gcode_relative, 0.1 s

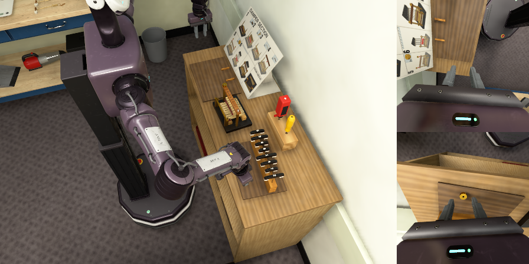R 423 -402 66, 21 4 -98, -20 98 0, 42. L 448 333 261, 0 0 -100, -100 -6 0, 33. Base. Camera 149 -869 1229, 11 54 -83, 96 -26 -4

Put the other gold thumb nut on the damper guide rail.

T1 G91 G1 X-0.3 Y0.3 Z-0.5
